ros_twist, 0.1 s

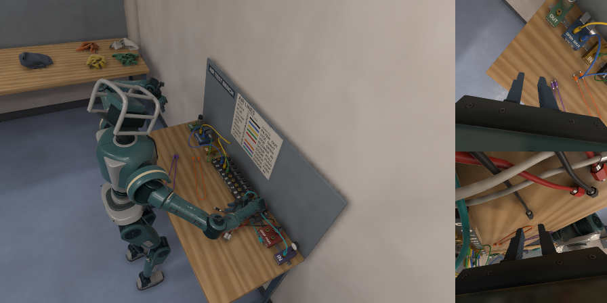R 437 -299 72, -39 60 -70, -85 -53 1, 27. L 333 382 284, 25 14 -96, 47 -88 -1, 27. Base. Camera -140 -937 1344, 44 56 -70, 85 -51 13

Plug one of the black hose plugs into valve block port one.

right_twist: {linear: {x: -0.061, y: 0.120, z: -0.094}, angular: {x: 0.00, y: 0.00, z: -0.12}}
right_gripper: {position: 0.027}
left_twist: {linear: {x: 0.000, y: 0.000, z: 0.000}, angular: {x: 0.00, y: 0.00, z: 0.00}}
left_gripper: {position: 0.027}
cmd_vel: {linear: {x: 0.000, y: 0.000}, angular: {z: 0.00}}
